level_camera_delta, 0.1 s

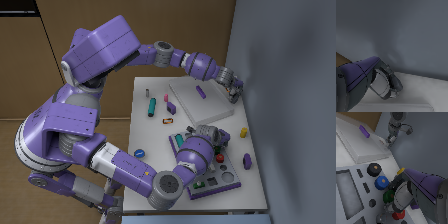R 203 1088 753, 1 100 -4, 70 2 72, 41, tips 15 17 125, 24 72 125, 6 73 126, -10 42 57. L 327 1109 1078, 0 100 0, -70 0 -72, 30, tips 15 -22 125, 24 -67 126, 6 -68 126, -10 -40 66. Base. Camera 1141, 0 75 66, 100 0 0

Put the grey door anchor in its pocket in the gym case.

R500500500500500500504t500500500i500503500m500503500r500499506 L500500500500500500484t501490498i499502499m500505498r500500498 B500500500
